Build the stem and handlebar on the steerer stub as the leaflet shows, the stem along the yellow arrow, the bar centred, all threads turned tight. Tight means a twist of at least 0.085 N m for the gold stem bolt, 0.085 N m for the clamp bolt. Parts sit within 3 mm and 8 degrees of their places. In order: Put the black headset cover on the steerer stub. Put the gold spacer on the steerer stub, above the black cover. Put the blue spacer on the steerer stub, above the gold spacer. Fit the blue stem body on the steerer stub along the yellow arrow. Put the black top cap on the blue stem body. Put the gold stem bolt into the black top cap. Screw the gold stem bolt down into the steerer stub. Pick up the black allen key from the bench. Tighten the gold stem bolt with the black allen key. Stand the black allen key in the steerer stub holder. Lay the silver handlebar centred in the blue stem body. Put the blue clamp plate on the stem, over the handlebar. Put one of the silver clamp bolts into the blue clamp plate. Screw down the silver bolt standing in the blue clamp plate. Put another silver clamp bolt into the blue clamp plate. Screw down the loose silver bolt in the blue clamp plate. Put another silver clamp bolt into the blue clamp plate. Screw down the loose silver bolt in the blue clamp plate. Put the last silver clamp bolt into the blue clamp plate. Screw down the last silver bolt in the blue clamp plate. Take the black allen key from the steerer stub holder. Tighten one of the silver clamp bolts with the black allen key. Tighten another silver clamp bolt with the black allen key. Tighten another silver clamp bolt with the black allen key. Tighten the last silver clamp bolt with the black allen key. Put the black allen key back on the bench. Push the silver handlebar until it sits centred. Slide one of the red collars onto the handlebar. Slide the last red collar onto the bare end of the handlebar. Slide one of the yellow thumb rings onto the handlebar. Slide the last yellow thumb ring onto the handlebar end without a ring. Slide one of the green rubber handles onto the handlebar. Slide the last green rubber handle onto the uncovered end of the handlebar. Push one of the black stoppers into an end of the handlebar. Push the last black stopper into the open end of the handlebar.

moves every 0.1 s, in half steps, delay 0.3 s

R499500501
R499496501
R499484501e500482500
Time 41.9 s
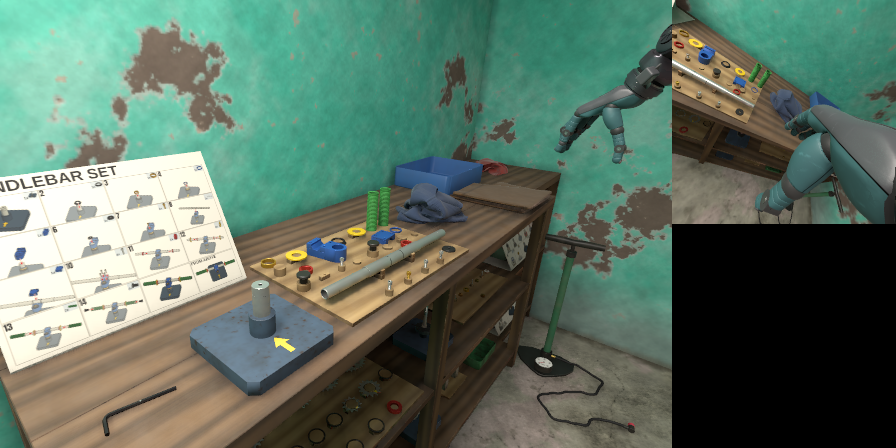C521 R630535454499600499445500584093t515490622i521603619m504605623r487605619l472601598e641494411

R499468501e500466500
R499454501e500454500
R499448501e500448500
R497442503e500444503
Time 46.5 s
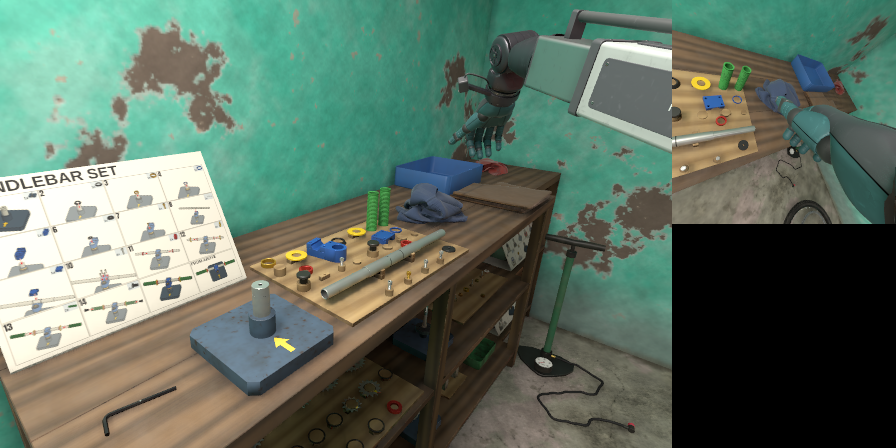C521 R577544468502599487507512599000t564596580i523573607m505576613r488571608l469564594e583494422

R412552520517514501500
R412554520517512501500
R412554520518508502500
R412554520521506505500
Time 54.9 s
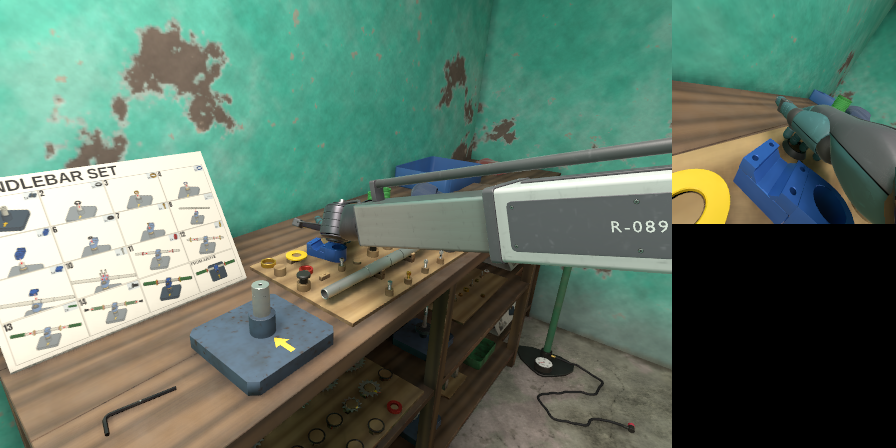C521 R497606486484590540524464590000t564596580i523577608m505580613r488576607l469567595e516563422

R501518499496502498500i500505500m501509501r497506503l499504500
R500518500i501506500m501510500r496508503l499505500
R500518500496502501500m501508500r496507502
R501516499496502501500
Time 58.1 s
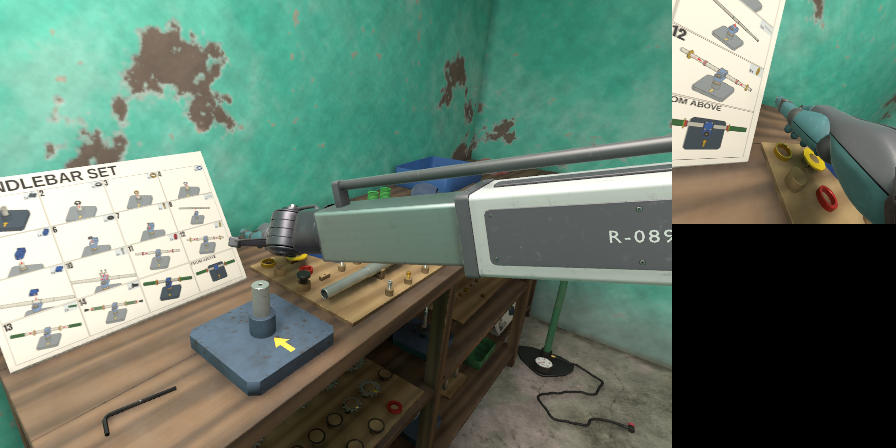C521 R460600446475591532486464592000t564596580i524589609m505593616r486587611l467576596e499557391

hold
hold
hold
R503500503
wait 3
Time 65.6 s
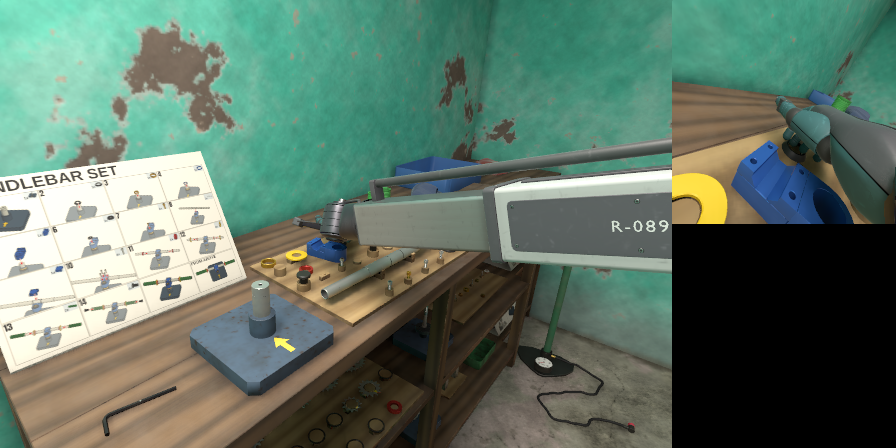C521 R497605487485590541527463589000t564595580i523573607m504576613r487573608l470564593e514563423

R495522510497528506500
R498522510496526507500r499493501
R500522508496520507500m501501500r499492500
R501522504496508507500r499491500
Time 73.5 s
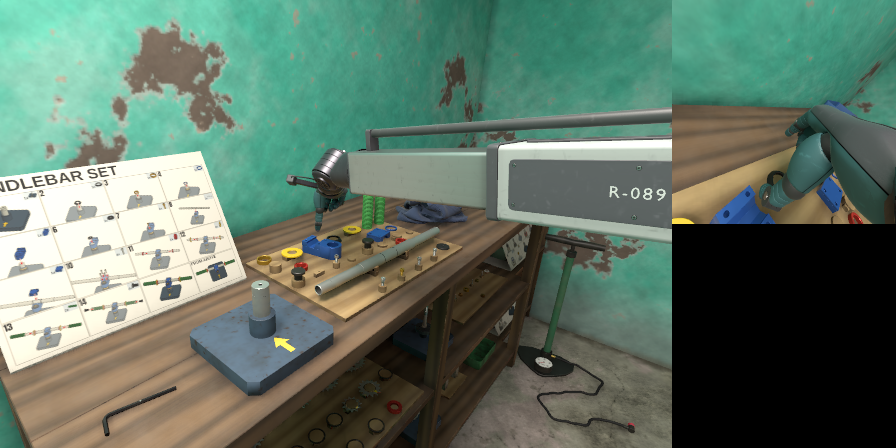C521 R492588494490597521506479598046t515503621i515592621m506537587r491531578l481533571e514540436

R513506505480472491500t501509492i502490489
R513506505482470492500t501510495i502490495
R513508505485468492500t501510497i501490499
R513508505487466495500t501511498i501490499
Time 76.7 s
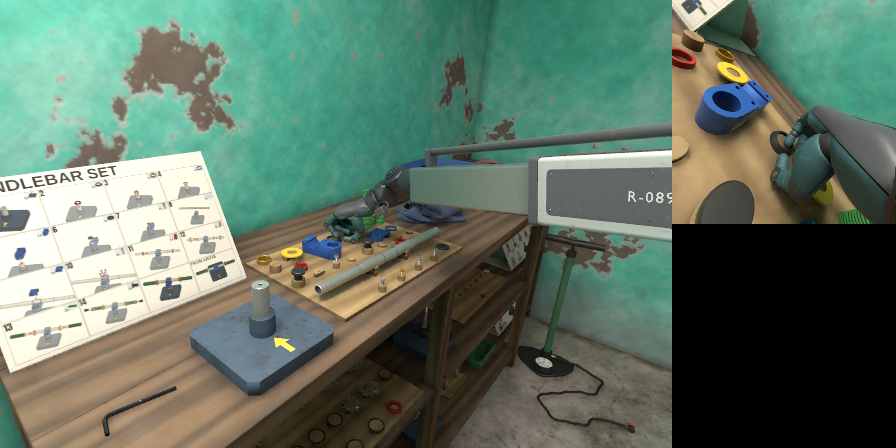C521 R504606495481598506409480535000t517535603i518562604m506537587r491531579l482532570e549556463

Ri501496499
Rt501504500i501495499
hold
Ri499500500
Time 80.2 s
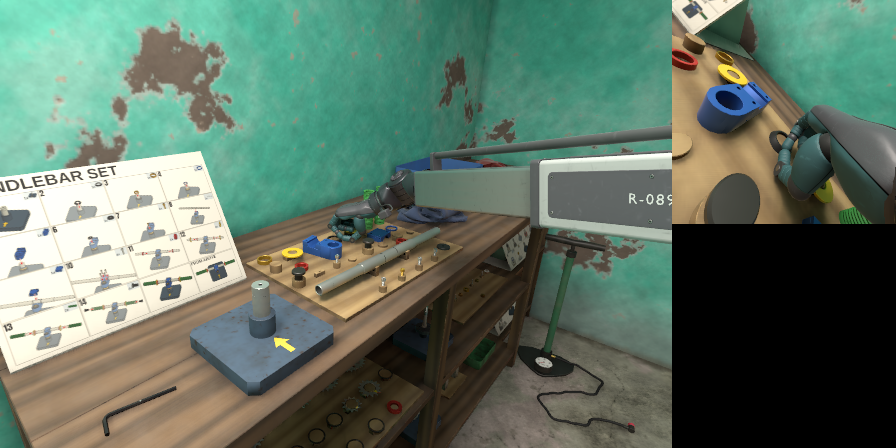C521 R505606495477597508409476535000t517541603i520552601m507533577r492529569l483531562e551557462

Rt500493502i498511504m500501506r500500505l500502507
Ri498512505m500501504r500501504l500502504
Rt500496501i499504501m500501503l500502504
R501498501t501496501m500501502r500501502
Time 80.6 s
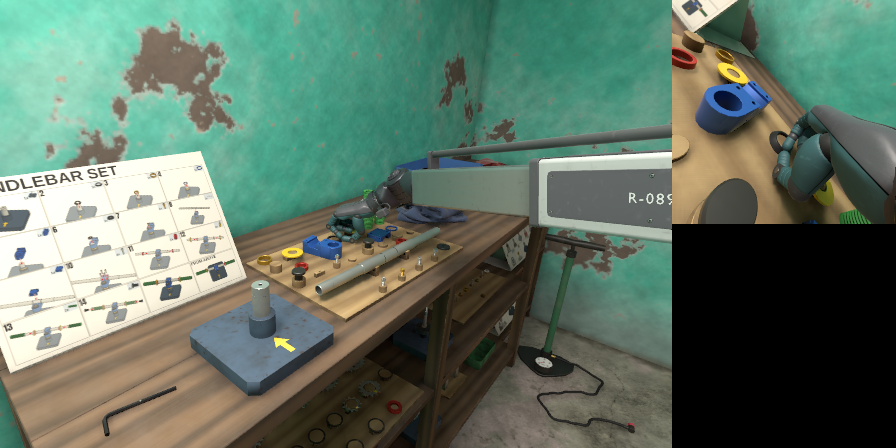C521 R504606495478597508409477535000t517536603i519557602m506534582r491530574l482530566e550556462

R501490501499500499500i500499500m500502502
R501484501t501497501m500501501
R500480500499500499500t500501500
R500484500
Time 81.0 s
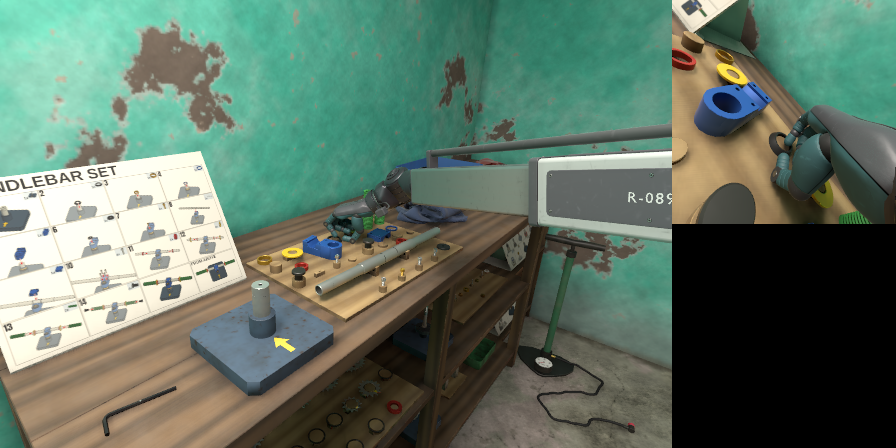C521 R504605495479597507409477535001t517533604i518564604m507535586r492531578l482532570e550555462

hold
hold
R501488501
R501478501
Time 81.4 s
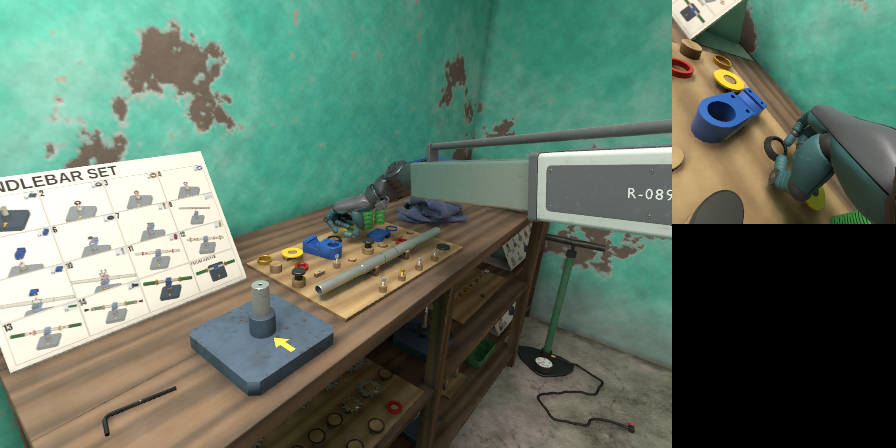C521 R504602495480598506409479535002t518533604i518563605m507536587r492531579l482532571e550552463

R500486500
R500500500
hold
hold
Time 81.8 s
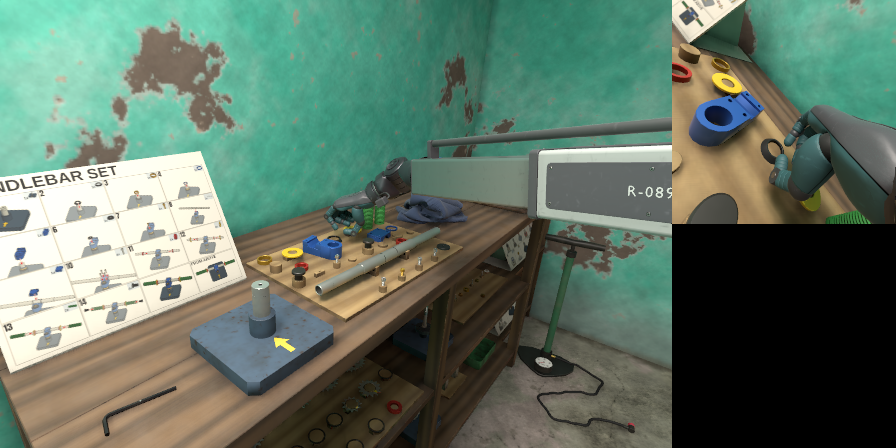C521 R504599495480598506409479535001t518533604i518563605m507536587r492531579l482532571e550550462

hold
R500512500
R500522500
R501526501
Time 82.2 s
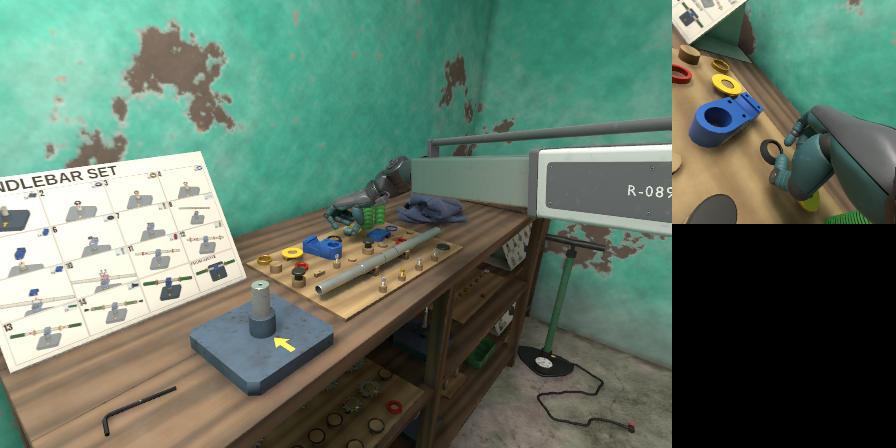C521 R504599495480598506409479535001t518533604i518563605m507536587r492531579l482532571e550550462

R501526501501502499500
R500522500
R500516500500500500500
hold
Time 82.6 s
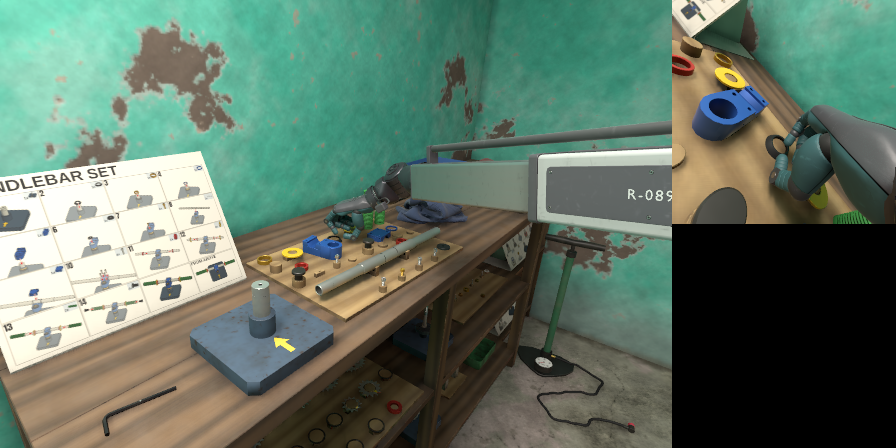C521 R504605495480598507409479535001t518533604i518563605m507536587r492531579l482532571e550555462

R499510501i500499500
Rt500503500i501496499
hold
Rt500504500i500496499
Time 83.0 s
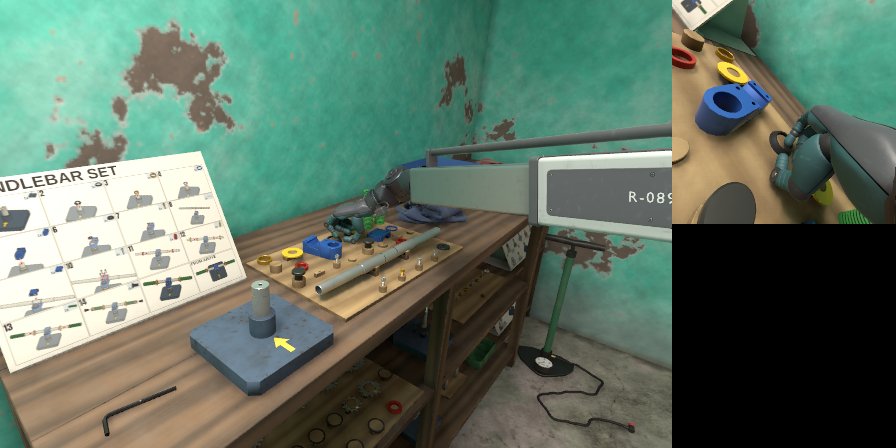C521 R505606495481598507409479536000t517534604i518563605m507536587r492531579l482532571e549556462

Rt500504500i500496499
hold
Rt500504500i500497499
Ri500497500
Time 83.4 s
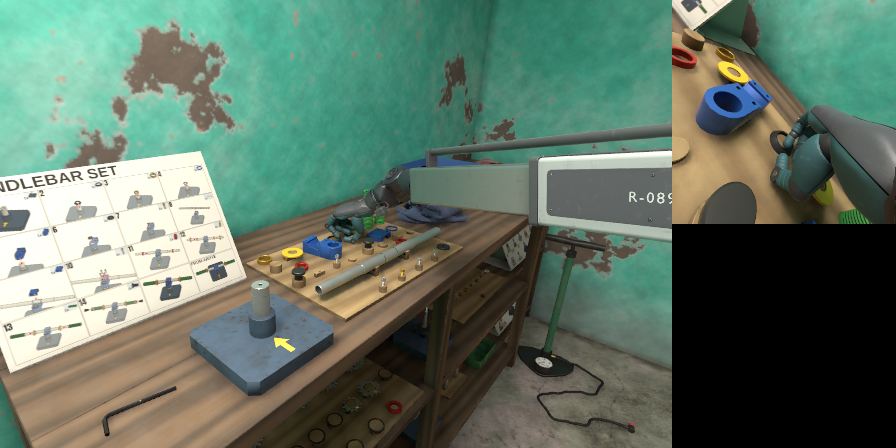C521 R505606494481598507409480536000t517536604i519558603m507536587r492531579l482532571e549556462

Rt500504500i500497500
Ri500501501
Rt501501498i500499499r500500499l501500500
Rt501502497i501497498m500499497r500499497l501500498
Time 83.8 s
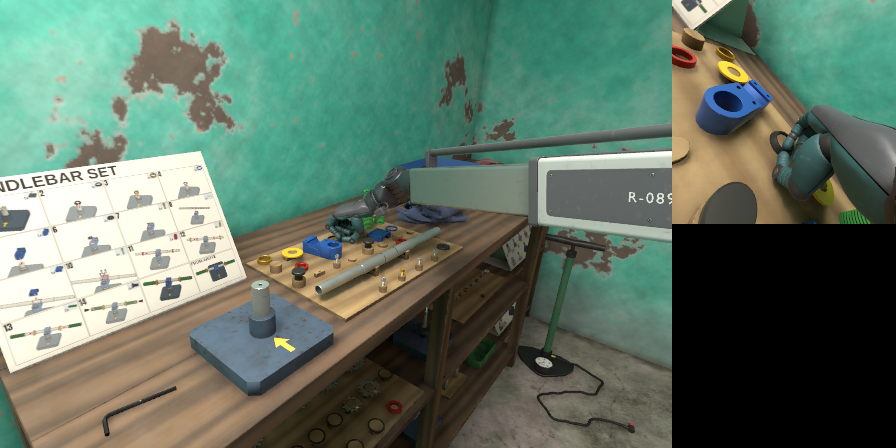C521 R504606495481598507409479536000t517539604i519555603m507536587r492531579l482532571e549556462

Rt501502498i501496498m500499496r500499496l501499497
Rm500498496r500499496l501499496
Rm500499496r500499496
hold
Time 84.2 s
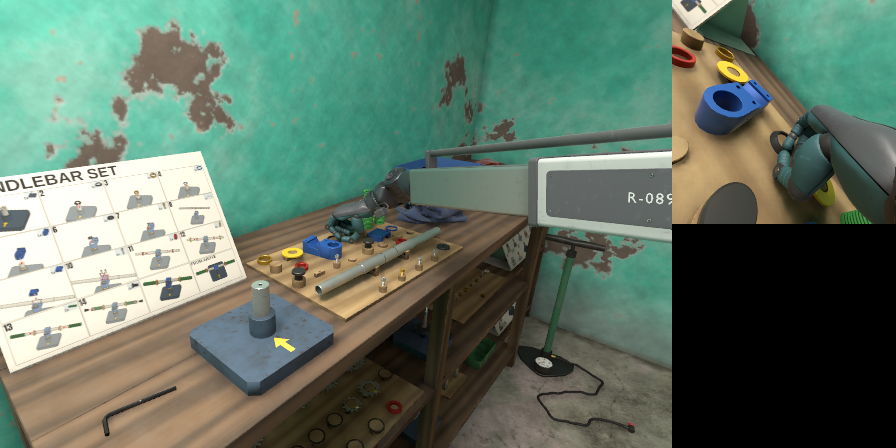C521 R504606495480598507409479536000t517539603i520554602m507535584r492531576l482532568e549556462

Ri500497499r500500497l501500499
hold
R501502501501500504500
R503500500504500507500
R503498500504500507500
R503498500501500507500t500503500m500500499l501500500
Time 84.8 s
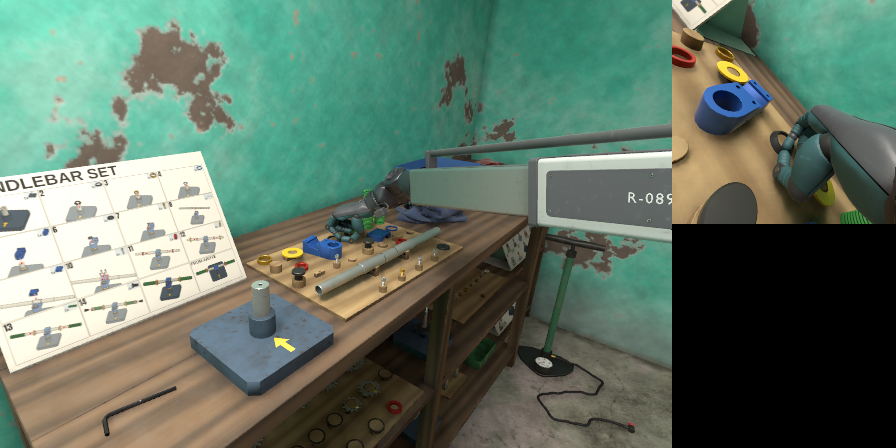C521 R504606495479598507409478535000t517539603i520554602m507534581r492530573l483531565e550557462

R504498499i500497498r500500498
R504498499500500503500t500503499i501496497m500499498r500500497l501500499
R506498500501500501500i501494497m500499497r500499496l501500498
R507498499t500503498i501494496m500499497l501500498
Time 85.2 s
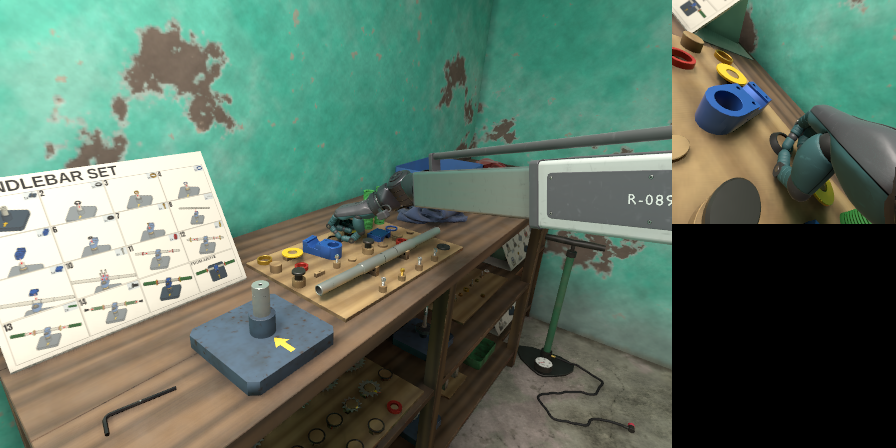C521 R504606495474596509410473535000t518540603i520554603m507534580r492530572l483531565e552558461

Rt501504497m500499497r499500496l501500498
Rt501505497i502493495
Rt501505497i502492495m500500498r500500497l501500499
Rt501505497m500500498r500500497l501500499
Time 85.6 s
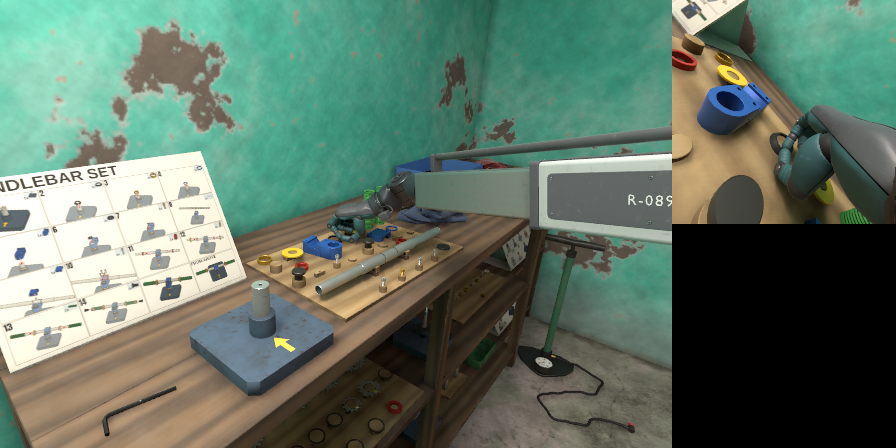C521 R505606494474596509411472535000t517542603i519554603m507533577r492529570l483531562e553558461

Rt501505497i499491493m500500497r500500496l501500498
R501502499499500499500i499491493
R499504501499500496500t501506497i500490493m500500497r500500497l501500498
R496504504499498493500t501505497i502491494
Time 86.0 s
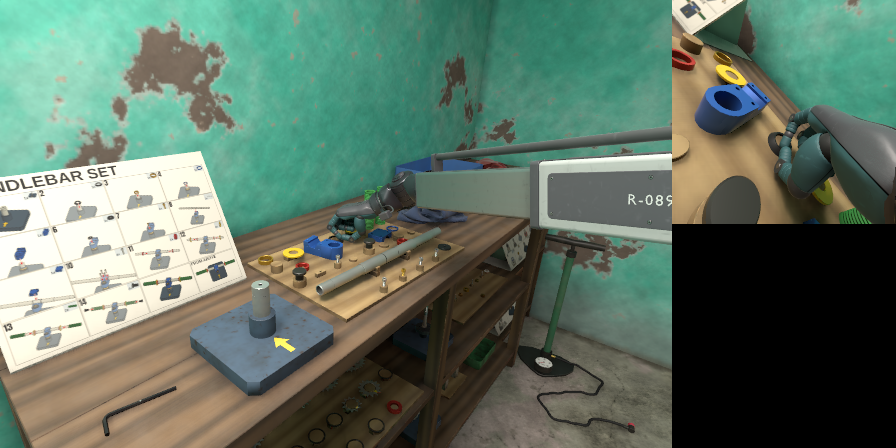C521 R505605495474596509411472535000t518544601i523554604m507533575r492529567l483531560e553558461

R493506504497498494500t501504499i502493496
R494506503497500497500t501501500i501497498m500500503r499500502l500500502
Rt500495502i499504501m500501506r499500503l500501509
Rt500492502i499509502m500502509r499501510l500502511
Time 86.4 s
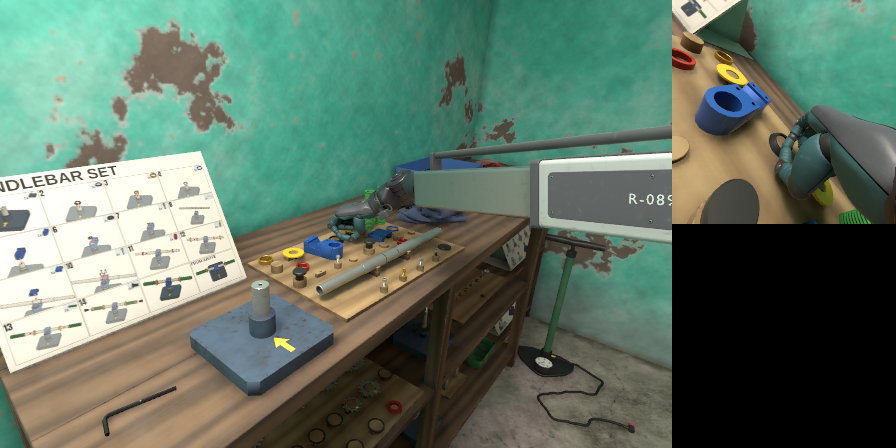C521 R505606495477597508409476535000t518543601i520553602m507533571r492529565l483531558e551557462

Rm500501506r500501506
Rt500491505m500501504l500501506
Rt500491505m499501503r500501503
Rt501491505m499501503r499501503l500501502
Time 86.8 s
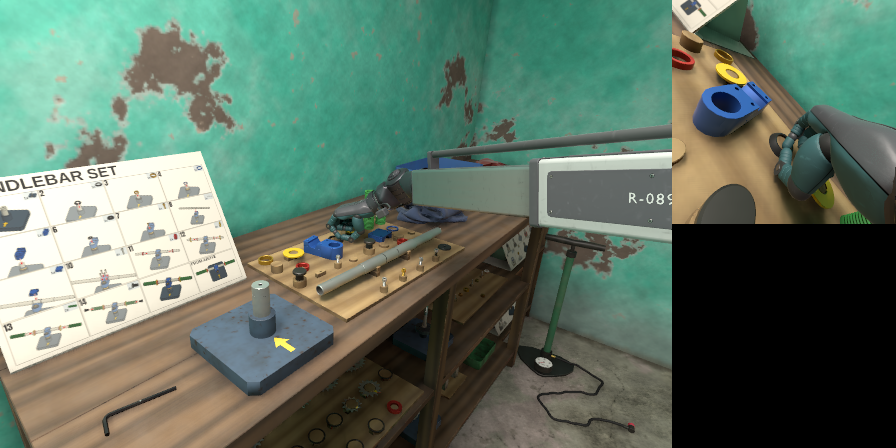C521 R504606495478597508409477535000t517540600i519558604m507534579r492530572l482531566e550557462

Rm500501503r499501503l501501502
R501498501500500500500t501492503m500501503
R501490501499500499500m500501503r500500501
R500484500
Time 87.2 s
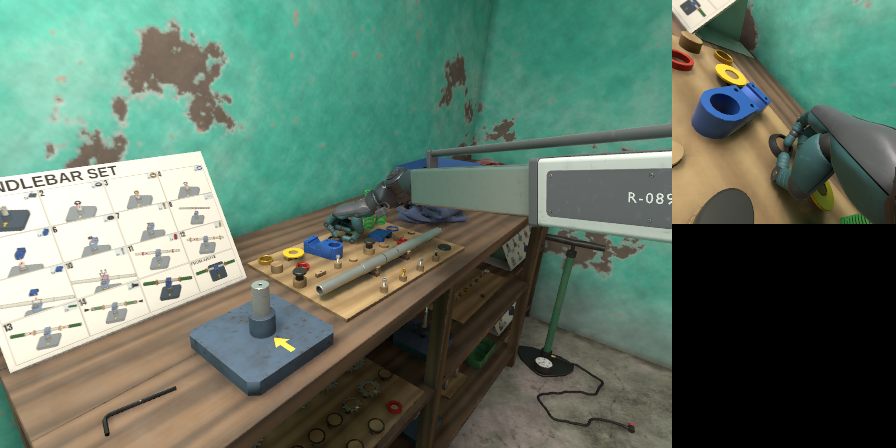C521 R504605495478597507409477535000t517535603i519562604m506535582r492531576l481532570e550556462

R500480500500500497500t500502499m500500502
Rt499505498
R500496500500500500500m500500501
hold
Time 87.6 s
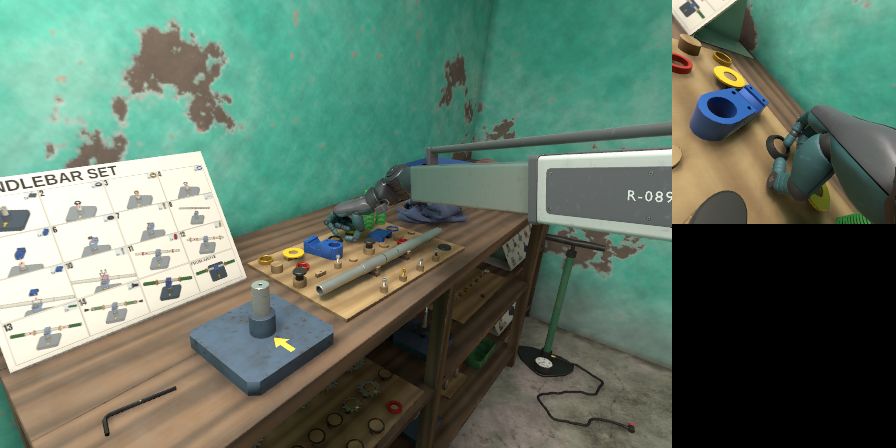C521 R504603495479598507409478535006t518528606i519562604m506536585r491531578l481532571e549553462

hold
R500488500
R500478500
hold
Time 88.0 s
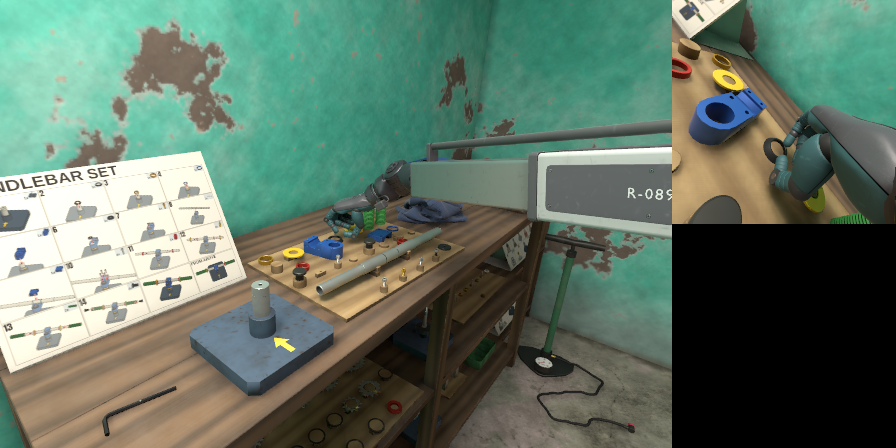C521 R504602495480598507409479535001t517533604i519562604m506536587r491531578l481532571e549552462

R500500503
hold
hold
hold
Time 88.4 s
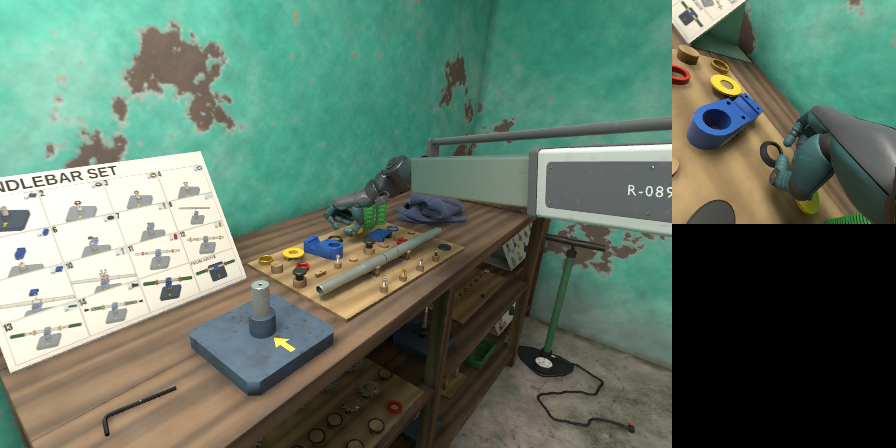C521 R504599495480598507409479535001t517533604i519562604m506536587r491531578l481532571e549550462

R504512499
R507522499
R506524500
R503524500
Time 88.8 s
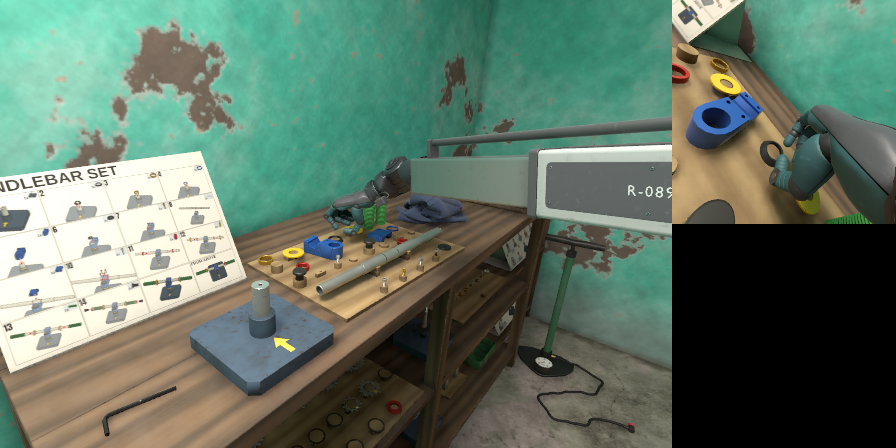C521 R504600495480598507409479535001t517533604i519562604m506536587r491531578l481532571e550551462

R500522500
R500516500
R500510500
Ri500499500
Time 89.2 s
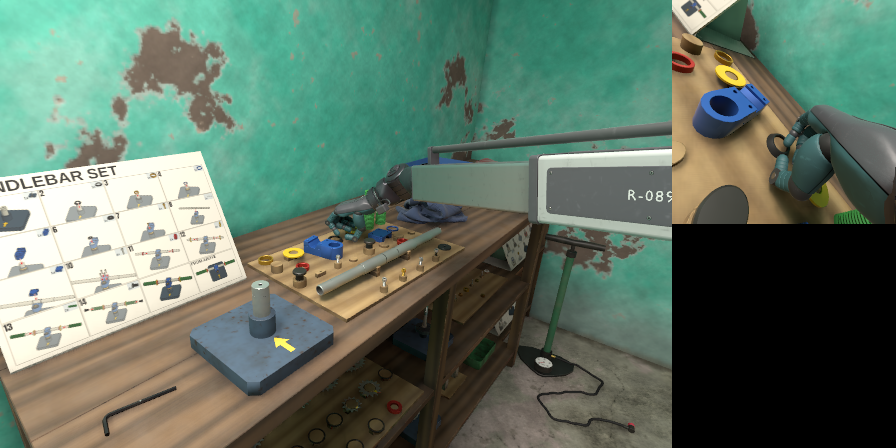C521 R505605495480598507409479535001t517533604i519562604m506536587r491531578l481532571e550556462

R499510501t501503501i500496500
hold
Rt501504500i501495499
Rt501505500i501495499
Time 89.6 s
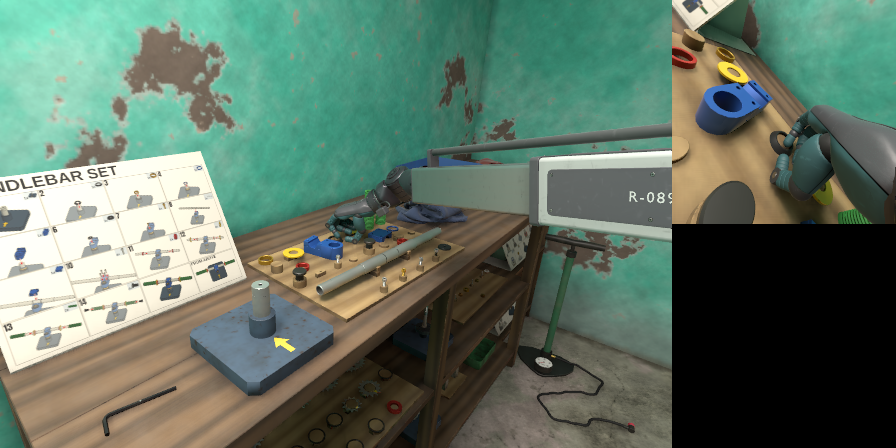C521 R505606494481598507409480536000t517534603i519562604m506536587r491531578l481532571e550556462

Ri501495498
Rt500504500i499500500
Rt500504500
Ri500501500
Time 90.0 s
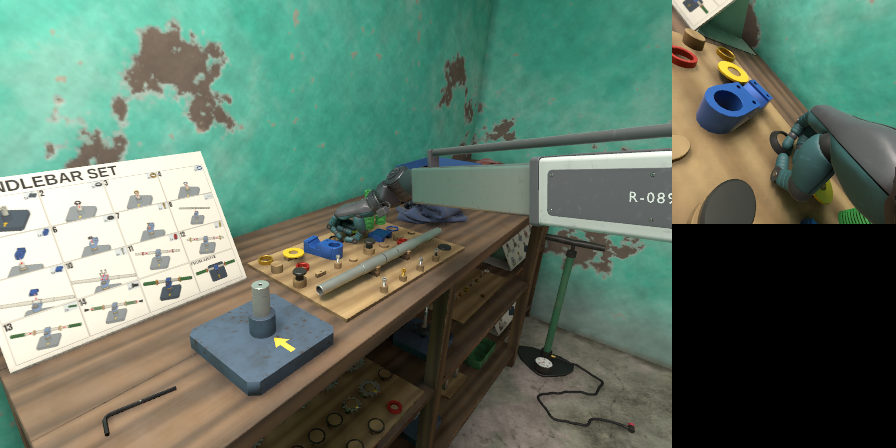C521 R506606494481598507409480536000t517536604i520556604m506536587r491531578l481532571e550556462

Rt500499499i500499500
Rt501502497i501496498m500500498r500499498l501500499
Rm500499496r500499496l501499497
Rm500498496l502499496
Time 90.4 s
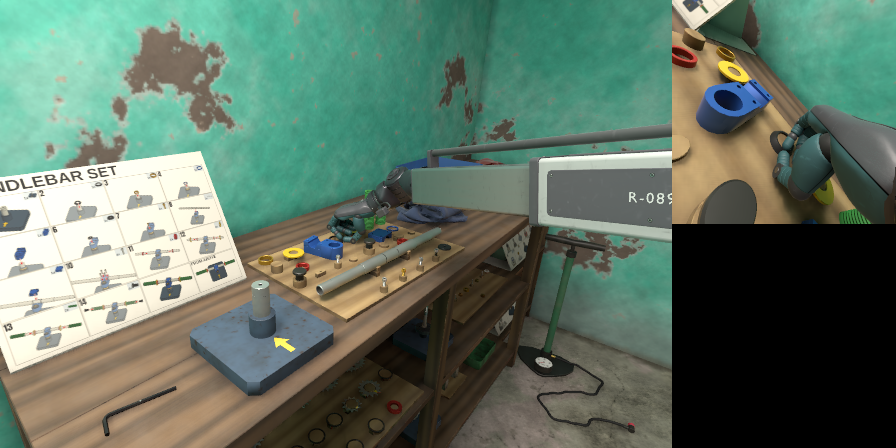C521 R505606494480598507409479535000t517539604i519556603m506536587r491531578l481532571e550556462

Rm500498496r500499496
R500502500501500504500
R501500501503500509500t500502500m500500498r500499497l501500498
R503498500503500509500
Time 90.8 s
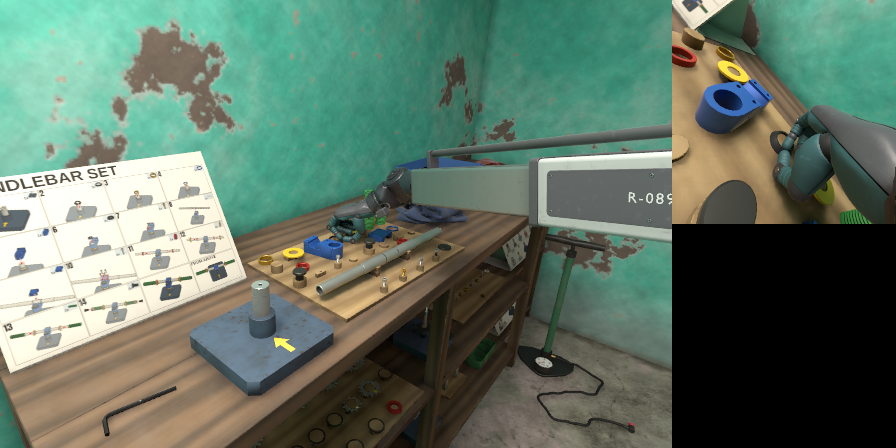C521 R505606495480598507409479535000t517539602i520554602m506535583r492531575l482531568e550556462

R503498500503500506500
R503498500501500504500t501502500i501495498m500500499r500500498
R504498499t501503499i501495497m500499498r500500498l501500499
R506498497501500501500t501504498i501494497m500499497r500500497l501500498
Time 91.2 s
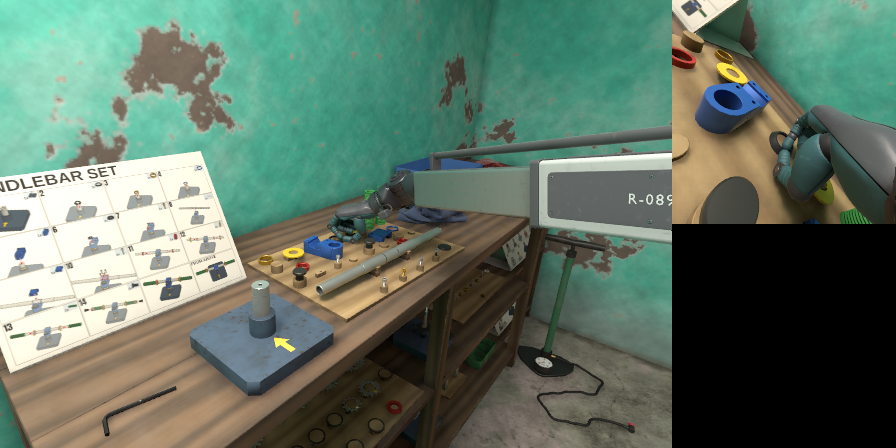C521 R505606494475597508410474535000t517540603i520554603m506534581r492530572l482531565e552558461

R509500497t500504498i500494496m500499497r500500497l501500498
Rt500504498i500493495m500500497r500500497l501500498
Rt500504497i501491494m500500497r500500497l501500498
Rt501504497m500500497r500500496l501500498
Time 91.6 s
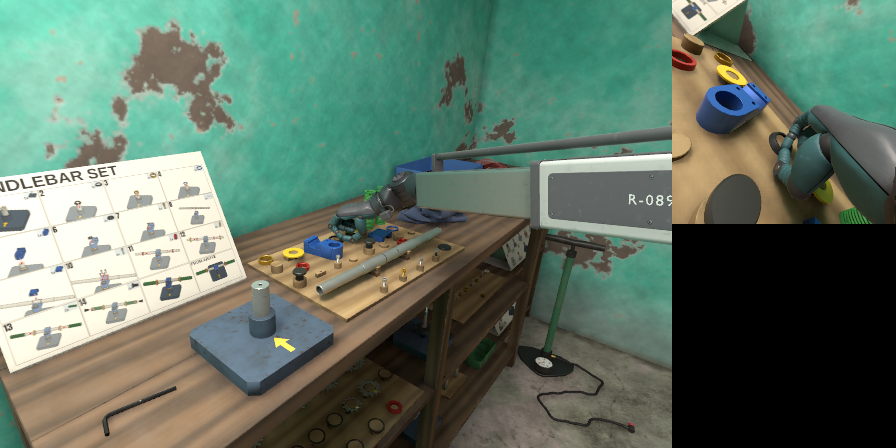C521 R506605494474596509411472535000t518542602i521555604m506533578r492530571l482531563e553558461

Rt501505497i502491494l501500498
R503500500m500499498r499500496l501500498
R500502500499498499500t500501500i500494496m500499496r499500496l501500496
R499504501497500494500t500497501i500497498l501500498
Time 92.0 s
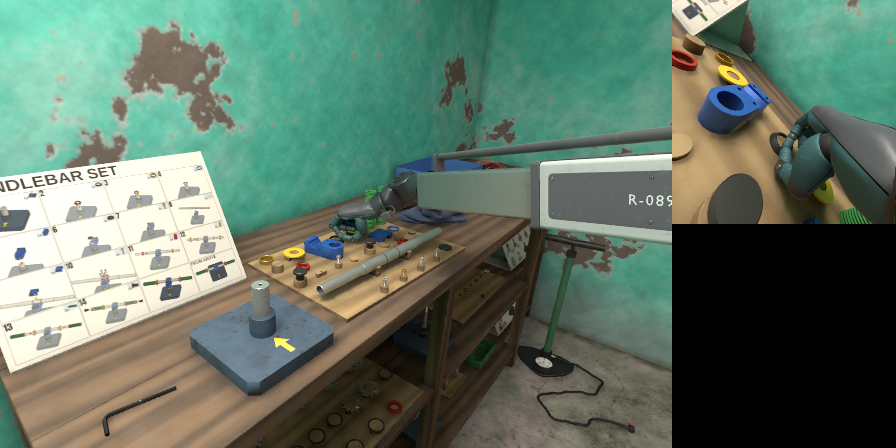C521 R506605494474596510411472535000t518543601i520555603m507533575r492530567l482531561e553558461

R497504503497500494500t500499500i501496497m500500501r500500501l501500502
R496506504497500494500t500502500i501494497l501500502
Rt500501500i500498498m500501506r500500503l501500504
Rt500496503i499504501m500502506r499501505l500501508
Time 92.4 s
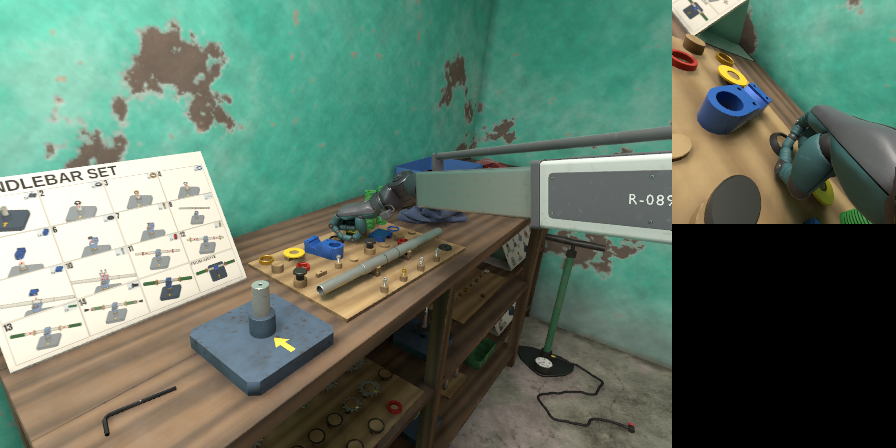C521 R506606494476597508410475535000t518542601i520554603m507532571r492529564l482531557e552557461

Rt500493503i499508502m500503511r499501506l500501507
Rt500493503i499508502m500503509
Rt500493503i499506502r500501503
R500504500t500492503m500501503r500501503l501501502
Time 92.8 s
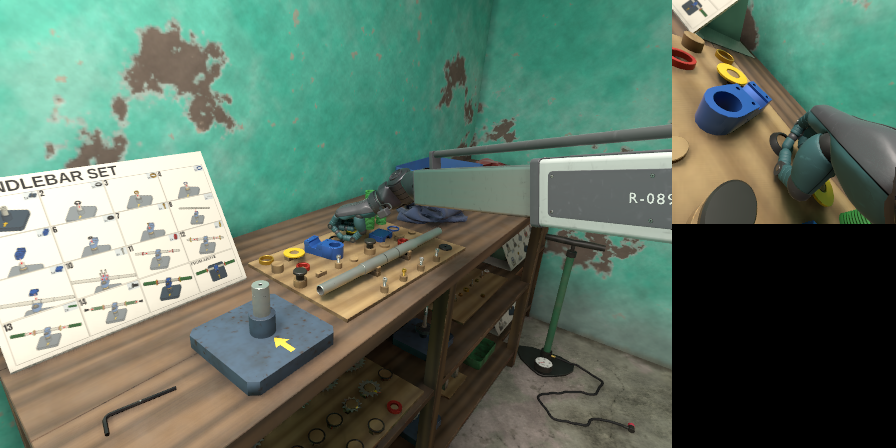C521 R506606494478597507409477535000t517540603i519555602m507534577r492530570l482530563e551557462

Rt500492502r500501503l500501502
R500504500i500499500l500501502
R500498500500500500500t501493502r500500502l500501502
R500490500t501494501l500501502
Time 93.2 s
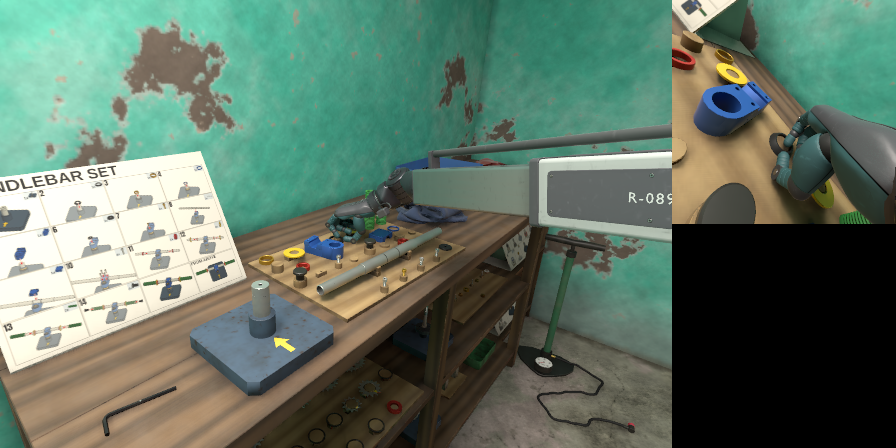C521 R505606495478597507409477535000t517536604i518562605m507536586r492531575l482531567e551556462

R500484500499500499500
R501480501t500501500i500501500r500500501
Rt500504499
R500496500l501500501
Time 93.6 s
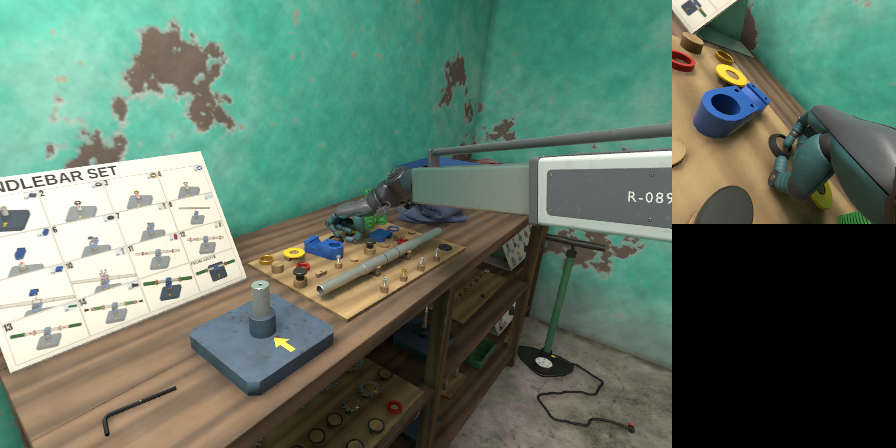C521 R505604494479598507409478536004t518530605i518562605m507536586r492531577l482532569e550554462

hold
hold
R501488501l500500501
R501478501
